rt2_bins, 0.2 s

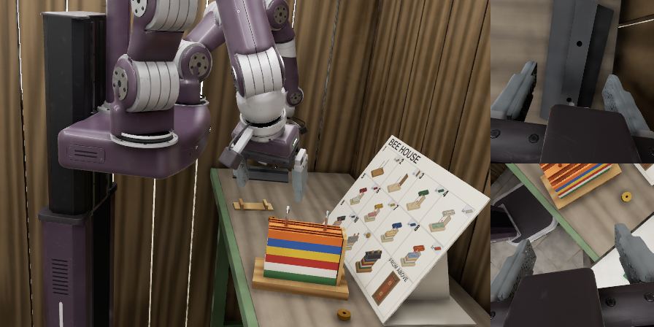R 318 -313 263, 16 43 -89, 94 -33 1, 94. L 278 465 73, -30 -3 -95, -9 100 0, 78. Base. Camera 321 -1108 555, -6 95 -31, 99 9 9

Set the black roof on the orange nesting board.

0 128 128 128 128 128 128 0 130 132 116 127 130 128 118 128 128 128
